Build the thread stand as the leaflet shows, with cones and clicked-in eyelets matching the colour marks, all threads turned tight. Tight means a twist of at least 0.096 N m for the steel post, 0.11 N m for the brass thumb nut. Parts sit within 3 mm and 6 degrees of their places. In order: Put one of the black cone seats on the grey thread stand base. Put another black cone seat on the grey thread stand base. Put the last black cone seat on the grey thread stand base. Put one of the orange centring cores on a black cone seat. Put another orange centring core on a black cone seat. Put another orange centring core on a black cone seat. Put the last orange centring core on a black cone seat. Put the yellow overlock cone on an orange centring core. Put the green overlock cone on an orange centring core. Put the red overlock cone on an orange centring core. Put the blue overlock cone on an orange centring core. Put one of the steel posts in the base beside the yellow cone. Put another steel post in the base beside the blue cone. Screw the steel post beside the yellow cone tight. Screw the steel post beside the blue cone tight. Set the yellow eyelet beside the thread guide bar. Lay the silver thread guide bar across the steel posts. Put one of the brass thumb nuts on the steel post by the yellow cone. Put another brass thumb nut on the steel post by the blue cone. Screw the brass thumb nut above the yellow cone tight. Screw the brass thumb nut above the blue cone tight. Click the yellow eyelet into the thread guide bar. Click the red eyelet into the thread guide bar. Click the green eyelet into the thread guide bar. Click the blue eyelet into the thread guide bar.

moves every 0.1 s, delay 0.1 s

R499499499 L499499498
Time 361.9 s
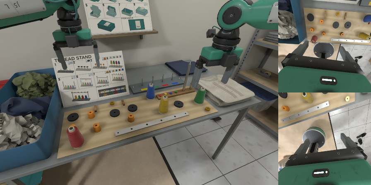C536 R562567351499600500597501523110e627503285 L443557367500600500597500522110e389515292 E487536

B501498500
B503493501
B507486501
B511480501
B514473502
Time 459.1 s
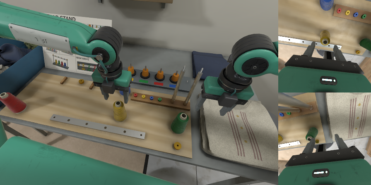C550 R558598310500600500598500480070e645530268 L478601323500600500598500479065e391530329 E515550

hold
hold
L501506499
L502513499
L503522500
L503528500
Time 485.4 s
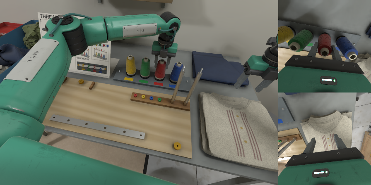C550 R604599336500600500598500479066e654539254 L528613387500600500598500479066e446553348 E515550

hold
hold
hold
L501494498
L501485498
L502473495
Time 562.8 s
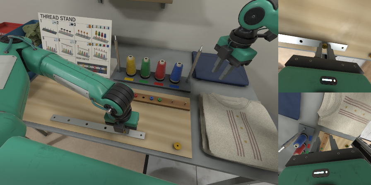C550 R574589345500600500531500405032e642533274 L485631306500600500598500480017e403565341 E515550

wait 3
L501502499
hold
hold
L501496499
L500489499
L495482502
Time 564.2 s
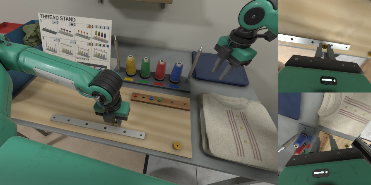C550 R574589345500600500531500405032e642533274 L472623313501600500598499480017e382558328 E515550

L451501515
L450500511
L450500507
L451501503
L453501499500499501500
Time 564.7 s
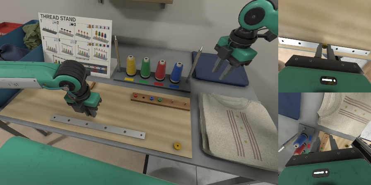C550 R575589345500600500531500405032e642533274 L448623320501600500598499480017e359559304 E515550

L457501496
L466504495
L475506495
L484507496
L492507497
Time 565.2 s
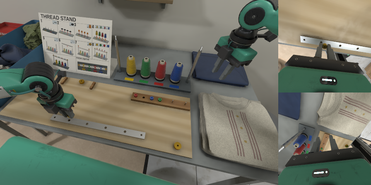C550 R575589345500600500531500405032e642533274 L426625319500600500598500481017e347560276 E515550

L498505499
hold
L502501499
hold
hold
hold
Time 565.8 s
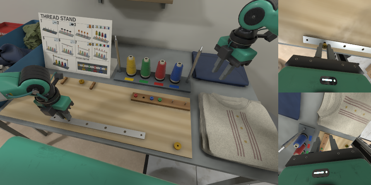C550 R575589345500600500531500405032e642533274 L423627318500600500598500481017e346560272 E515550

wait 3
L502500499
hold
hold
L502501499
L502502499
L502504499
L502505499
L501506499
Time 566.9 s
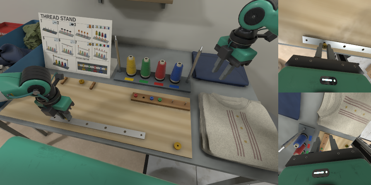C550 R575589345500600500531500405032e642533274 L424628318500600500598500481017e346560273 E515550

L501506499
L502505499
L502505499
L501505499
L501505499
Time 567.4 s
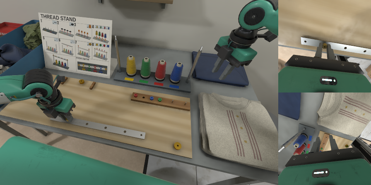C550 R575589345500600500531500405032e642533274 L424631318500600500598500481017e346560274 E515550

L502506499
L502504499
L501500499
hold
hold
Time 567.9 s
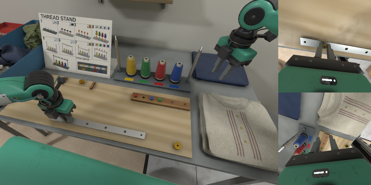C550 R575589345500600500531500405032e642533274 L423632319500600500598500481017e346560274 E515550

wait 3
L502501499
hold
hold
L502502498
hold
L502503499
hold
hold
L501500499
hold
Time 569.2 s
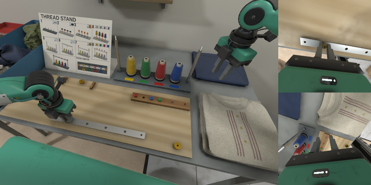C550 R575589345500600500531500405032e642533274 L423632319500600500598500481017e346560274 E515550

hold
R501500498
L501501499500500500514
hold
hold
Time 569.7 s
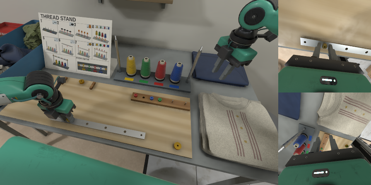C550 R575589345500600500531500405032e642533274 L423632318500600500598500481031e346560273 E515550

hold
L502499499
R497499497500496500500 L502495499500499500500
R491497494500491500500 L502491499500498500500
R481501489500482500500 L500487499500491500500
R472509484500473500500 L498484499500483500500
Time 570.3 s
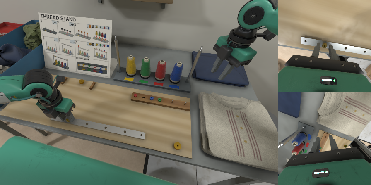C550 R573588344500600500537500407032e642533275 L423630318500600500598500482031e346560273 E515550

R465515480501466500500e481502524 L496487500500474501500
R460519478501462500500e478502527 L494493501500466501503
R458520478500460500500e473503531 L493496501500462500500
R457520477500459500503e470506533 L493497501500460500508
R457520477500460501500e469507533 L493497501501460500500
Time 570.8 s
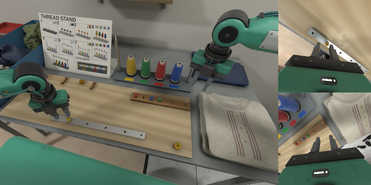C550 R553596334500600500586500448032e636535283 L420624319500600500594500535034e345560269 E515550

R458520477500460501504e465507534 L493497501501460500500
R458520477500459500500e461508535 L493498501500462500500
R458521477500460500500e457509535 L494499501500465500500
R457521477500460500500e455509534 L495501501500470500500
R458520477500460500500 L497504500500476500500
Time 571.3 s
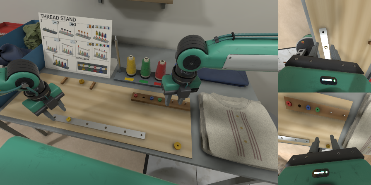C550 R526608320500600500595500531039e619542300 L415623320500600500541500591041e345560264 E515550

R458520477500459500500 L499508499500484500500
R458520478500459501503 L500509499500491500500
R460519479500462501500 L500507500500496500500
R463518480500465500500e446508521
R470518483500471500500 L502501499
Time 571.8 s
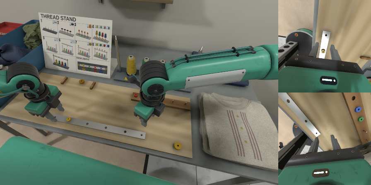C550 R503618308500600500547500588042e597548311 L414626320500600500520500598041e345560263 E515550

R479518488500479501500
R488516492500487501500
R495513496500494500500
R499508498500498500500
hold
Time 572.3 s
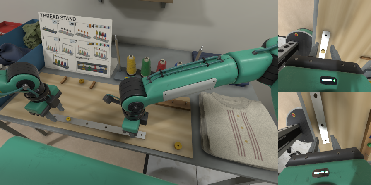C550 R494626303500600500520500598042e589552314 L414626320500600500520500598041e345560263 E515550

R501501499
hold
hold
R501505499 L501505499
R501510499 L501510499
R501515499 L501514499
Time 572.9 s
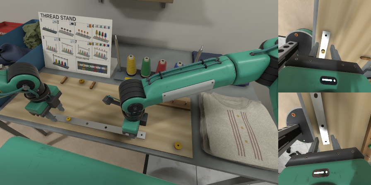C550 R494627303500600500520500598042e589553314 L414626321500600500520500598041e345560263 E515550

R501517498 L502515499
R501514498 L502513499
R501509499 L501509499
R501505499 L501504499
hold
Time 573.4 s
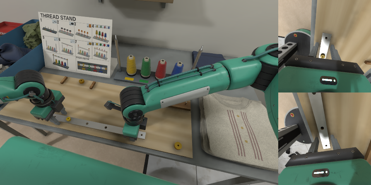C550 R494634303500600500520500598042e588557315 L414633320500600500520500598041e345560265 E515550

hold
R501501499500499500460 L502500499500500500460
R501501499500499500460
R501501499501500500466
hold
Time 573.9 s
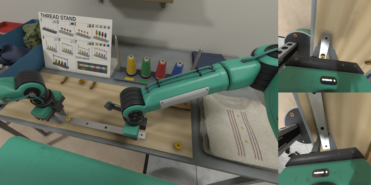C550 R494634303500600500519500598027e588557315 L414633320500600500520500598028e345560265 E515550

hold
hold
R503495501 L503495501
R506488504 L506488504
R511481511 L511481511
R517477518 L517476518500500501500
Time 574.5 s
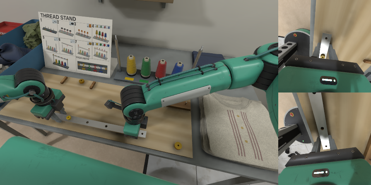C550 R496630304500600500519500598027e591554314 L416630322501600500520500598028e346560268 E515550

R523475524e513482495 L523474525
R526474528 L526474528e510497535
R527473529 L526474530e512495535
R527474529 L526475529e513494533
R527475529500501501500 L526475529e515494531
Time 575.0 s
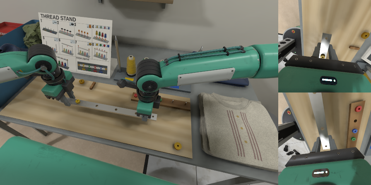C550 R508617319500600500519500598027e605546308 L428616337500600500520500598028e353559291 E515550

R527474529 L526474530e516492529
R527474529 L526474530
R527474529 L526474530
R527474529 L526474530
R527474528 L526474530
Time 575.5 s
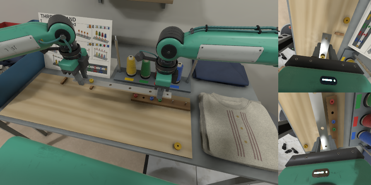C550 R522602336500600500519500598027e614541302 L442602354500600499520501598028e366553312 E515550

R526474528 L526475530
R526474529 L526475530e520490520
R526474529 L526474530e522487519
R526474528 L526474529
R527473528e487488505 L526474529
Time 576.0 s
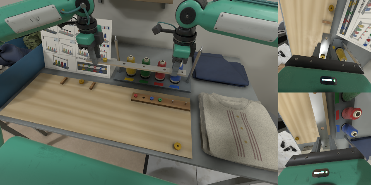C550 R536588353500600500519500598027e618537299 L456587371500600499521501598028e382545326 E515550

R527474529e485488506 L526474530
R527475529500502501500e483491508 L526475530
R527476529e481490508 L526477530
R526480528 L525481529
R524487526 L523487526
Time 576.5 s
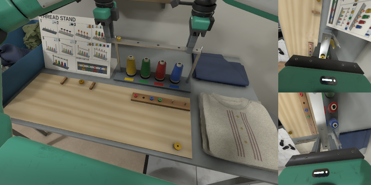C550 R550574370500600500520500598027e615532298 L470573388500600499521501598028e401538337 E515550

R520498521 L519497521
R515507515 L514506515
R509510508 L508510509
R504509502 L503510503
R501505499 L501506499
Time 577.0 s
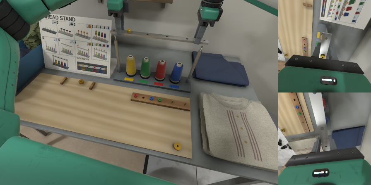C550 R557575379499600500520500598027e613534300 L478574397500600500521500598028e410539340 E515550

R501502498 L500502498
R501501498
L501501499
hold
hold
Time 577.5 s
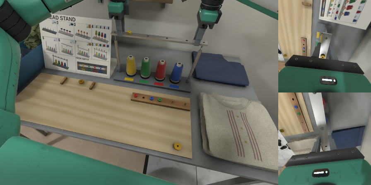C550 R558576379500600500520500598027e613535300 L478575397500600500521500598028e410539341 E515550

hold
hold
hold
L500499498
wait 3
R502503498 L500502499
R502505498 L500504499
R502506498 L500505499
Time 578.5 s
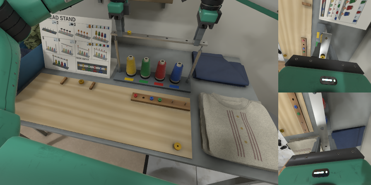C550 R557576379499600500520500598027e614535300 L478575397500600500521500598028e410539341 E515550

R502506498 L500505498
R502504498 L500504498
R502503498 L500503499
hold
hold
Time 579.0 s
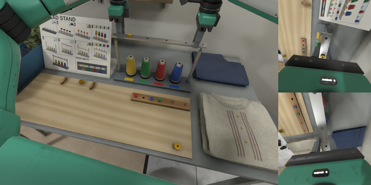C550 R557579379499600500520500598027e614536300 L478578397500600500521500598028e409540340 E515550

hold
R502504498 L500504499
R502509498 L500509499
R503511499e487501508 L500511499
R503510499500501500515 L500509499500500500515
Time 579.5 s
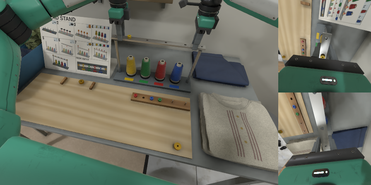C550 R557582379499600500520500598027e614537300 L478581397500600500521500598028e409542341 E515550

L500505498
R502502498
hold
hold
hold
hold
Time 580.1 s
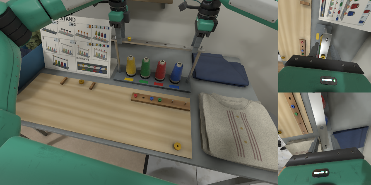C550 R558583379500600500521500598042e615538300 L478582397500600500521500598043e408542341 E515550

R500494497 L500494498
R500488494 L497486498
R498485486 L489480494
R495486476 L480479490500499500500
R492494464e503492496 L467487486
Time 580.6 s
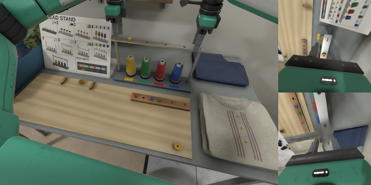C550 R557578376500600500521500598042e616536299 L474576395500600500521500598043e406540339 E515550

R490504455500499500500e508495493 L457500484
R489515452e509501494 L457517483500499500500
R489522453 L461529484
R490527454499500500500 L465537486
R490528454 L467540487
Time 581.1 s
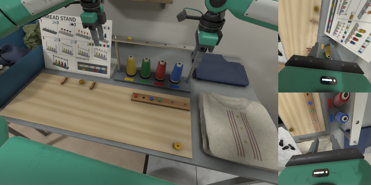C550 R550585349500600501520499598042e629537290 L450585387500600500519500598043e383547328 E515550

R489529454e501506501 L467540487e466518474
R489529454500499500500 L466540486500499500500e467517472
R489528454 L467539486e470518472
R490528454 L467540487e473515472
R490528454 L469538488
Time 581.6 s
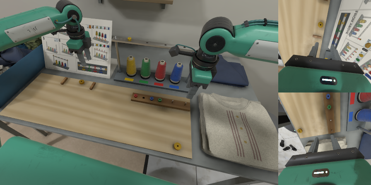C550 R545599327500600501519499598042e634540287 L433605381501600500519500598043e371553317 E515550

R490527455 L473534489
R490528455499499500500 L480531490500499501500
R490528455 L486526493
R491526458e483508518 L493518496500500500500
R492525463e481508519 L497512498
